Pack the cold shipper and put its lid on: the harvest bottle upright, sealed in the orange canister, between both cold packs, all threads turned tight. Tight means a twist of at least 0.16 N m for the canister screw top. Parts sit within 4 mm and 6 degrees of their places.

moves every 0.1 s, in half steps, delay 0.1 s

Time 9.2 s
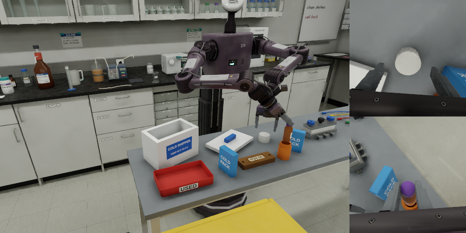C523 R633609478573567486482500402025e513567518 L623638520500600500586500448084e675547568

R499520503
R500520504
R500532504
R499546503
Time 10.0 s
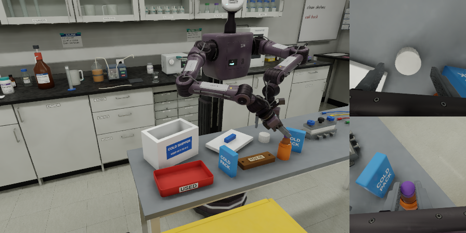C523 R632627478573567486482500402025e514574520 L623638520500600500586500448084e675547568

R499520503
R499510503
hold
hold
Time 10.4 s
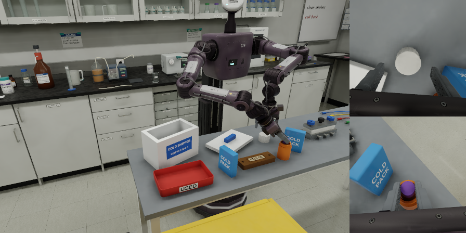C523 R632631478573567486482500402025e514575521 L623638520500600500586500448084e675547568

R502500504501500502540 L500518500e491500496
R502500504501500502540 L499536498e485498492
R500500504500500500540 L502544499e486510494
R500500504500500500540 L500544500e487518496
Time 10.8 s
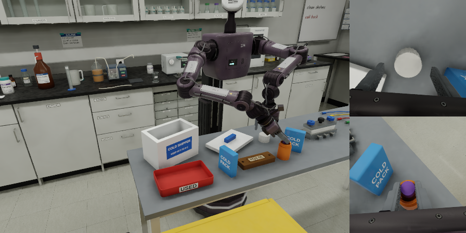C523 R632631478573567486482500402025e515575521 L623642520500600500586500448084e673547567

R501498502500500500540 L501536502
R501498502499500498536 L502524504500500500460
R502508504497500490500 L499510503501500502460
R502518504497500481500 L500502504500500500460
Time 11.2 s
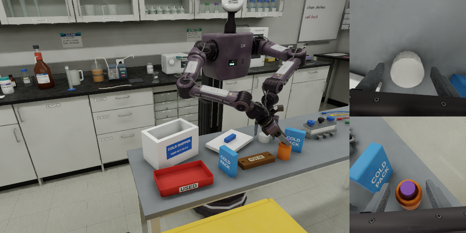C523 R632632478574566486482500402070e514576522 L623651520500600500586500448084e671551567

R501526502496500475500
R501528502494500471500 L501498502498500501460
R501530502493500470500 L501500502498500501460
R501528502494500471500 L502500504500500500490
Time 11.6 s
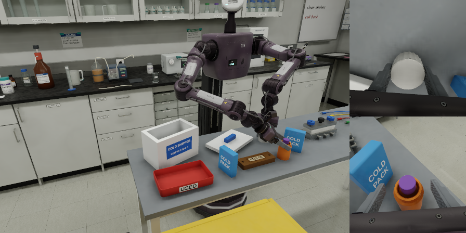C523 R633638478585550484482500402082e511582527 L623651520500600500586500448056e671551567

R501528502496500479500 L502500504500500500490
R502524504498500488500 L502500504500500500490
R500512504
R499502503
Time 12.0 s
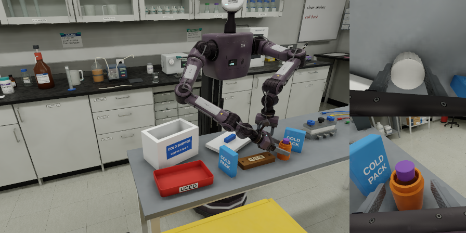C523 R633644478591538483482500402082e512586530 L623651520500600500586500448056e671551567

hold
R502498504500500500460
R502498504500500500460
R501498502498500501460
hold
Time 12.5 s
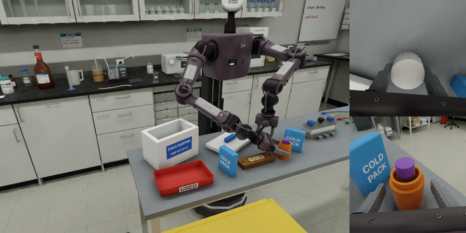C523 R633644477591537483482500402082e512586530 L623651520500600500586500448056e671551567

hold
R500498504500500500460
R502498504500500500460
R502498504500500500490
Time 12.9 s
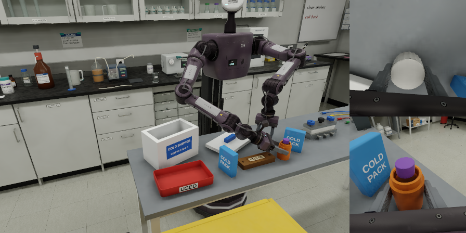C523 R633644477591538483482500402055e512586530 L623651520500600500586500448056e671551567

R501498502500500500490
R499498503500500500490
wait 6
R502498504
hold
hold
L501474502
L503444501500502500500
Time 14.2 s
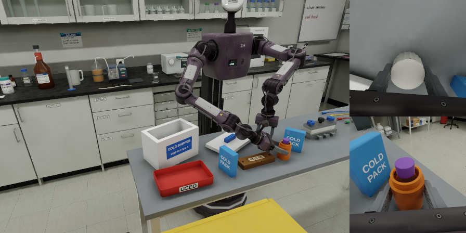C523 R633644477591538483482500402055e512586530 L623649520500600500586500448056e672550567

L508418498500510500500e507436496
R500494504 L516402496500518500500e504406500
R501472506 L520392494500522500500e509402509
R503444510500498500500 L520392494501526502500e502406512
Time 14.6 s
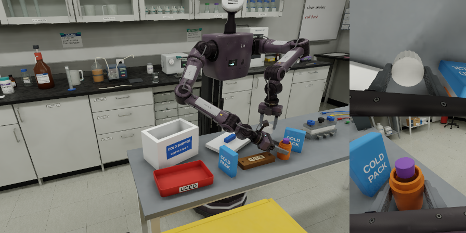C523 R633642478591538483482500402055e511585530 L626628518500600499579500439056e674532568

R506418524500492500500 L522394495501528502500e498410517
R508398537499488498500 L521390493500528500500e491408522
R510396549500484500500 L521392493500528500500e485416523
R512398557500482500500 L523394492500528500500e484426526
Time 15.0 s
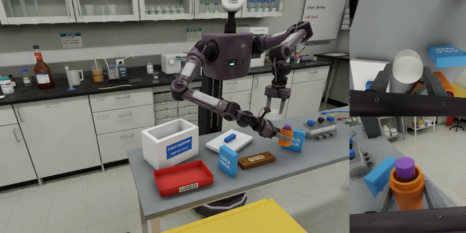C523 R634622485592538491490500400055e505578528 L631605516499600500564500423056e674512573

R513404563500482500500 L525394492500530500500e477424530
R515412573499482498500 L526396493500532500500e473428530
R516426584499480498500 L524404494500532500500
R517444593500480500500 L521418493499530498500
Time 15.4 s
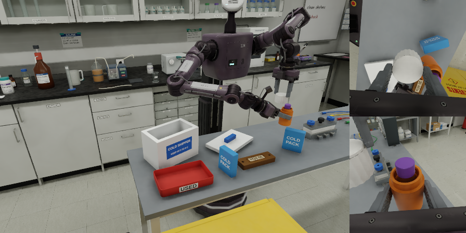C523 R637605498593537502502499400055e502573526 L635585514499600500546500411056e671499579

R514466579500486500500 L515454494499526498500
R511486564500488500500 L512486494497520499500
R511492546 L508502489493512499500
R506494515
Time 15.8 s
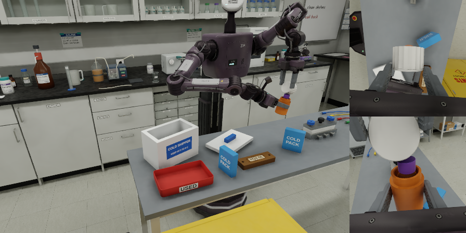C523 R640599513592538511512500401055e503572525 L638576513500600500529500404056e668493582

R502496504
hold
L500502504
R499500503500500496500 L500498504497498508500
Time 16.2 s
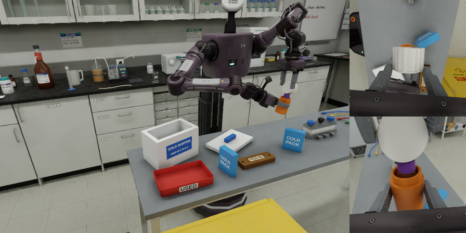C523 R640599513592538511512500401055e503572525 L638576513500600500529500404056e668493582

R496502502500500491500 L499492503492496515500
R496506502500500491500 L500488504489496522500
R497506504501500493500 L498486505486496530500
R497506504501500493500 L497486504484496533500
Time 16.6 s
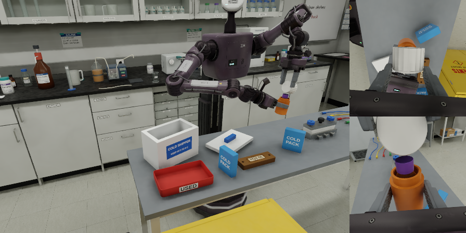C523 R639600513594533511512499401055e501573527 L638575512487599494531498405056e676495586

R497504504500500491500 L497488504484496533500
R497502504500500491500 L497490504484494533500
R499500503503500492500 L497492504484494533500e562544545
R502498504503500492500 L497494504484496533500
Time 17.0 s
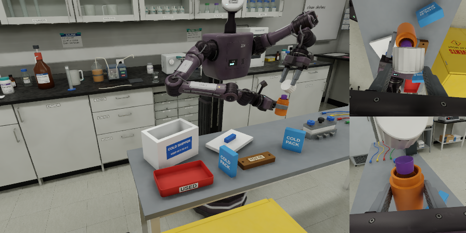C523 R638601513596526511512499401055e500575529 L637572513460589479537495407056e696506598

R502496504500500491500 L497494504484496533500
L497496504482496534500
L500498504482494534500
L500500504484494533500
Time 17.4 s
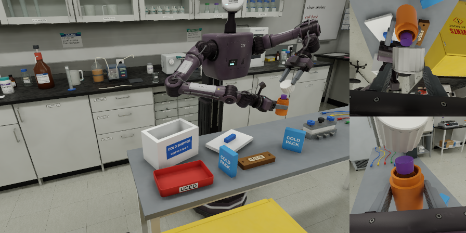C523 R639601513597522511512499401055e499575530 L637572513440573467542493409056e707518609

L497500504484496533500
L497502504484496533500
L497506504484496533500e519550537
L500510504483496532500
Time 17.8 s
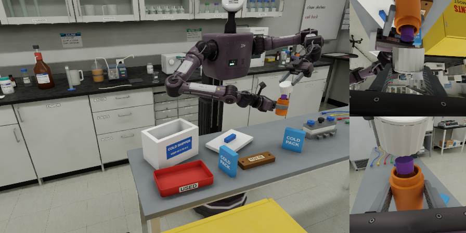C523 R639601513597523511512499401055e499575530 L636573513426551457547493412056e712530618

L503512505483496532500
L503514505486496530500
L503514505489496526500
L502510504490496519500
